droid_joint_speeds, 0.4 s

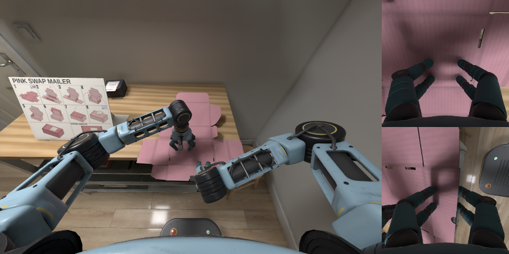R joints 74 27 -109 135 39 -92 -66, 316 -51 7, 41 0 -91, -91 2 -41, 35, tips 18 -25 131, 19 26 131, -19 26 131, -19 -26 131. L joints 61 20 -73 91 63 -96 -26, 458 37 17, 0 0 -100, 2 100 0, 44, tips 18 30 131, 19 -30 131, -19 -29 131, -19 30 131. Torso joints 712. Base. Head 0 50. Camera 128 0 549, 64 0 -77, 0 -100 0

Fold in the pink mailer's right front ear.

[0.14, 0.45, 0.49, -0.01, 0.76, 0.31, -0.61, 0.70, 0.000, 0.000, 0.000, 0.000, 0.000, 0.000, 0.000, -0.003, 0.000, 0.000, 0.000, 0.000, 0.00, 0.00, 0.00, -0.01, 0.00, 0.00, 0.00, 0.60, 0.000, 0.000, 0.000, 0.000, 0.000, 0.002, 0.000, -0.002, 0.002, 0.000, 0.000, 0.000, -0.001, 0.000, 0.000, 0.000, 0.00, 0.00]
